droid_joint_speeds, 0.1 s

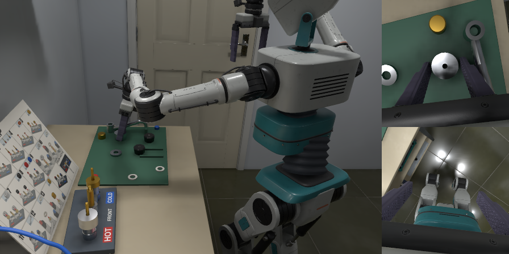R joints 132 6 -86 90 -47 97 -92, 302 40 361, 0 0 -100, 0 -100 0, 128. L joints 51 69 -53 90 63 -87 77, 480 510 31, 12 21 -97, 86 -50 0, 58. Torso joints 333. Base. Camera -692 910 685, 76 -48 -45, -51 -86 6

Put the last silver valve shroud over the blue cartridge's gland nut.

[0.00, 0.00, 0.00, 0.00, 0.00, 0.00, -0.01, 0.00, 0.01, -0.03, -0.02, -0.03, -0.02, -0.01, 0.00, 0.65, 0.000, 0.000, 0.000, 0.00]
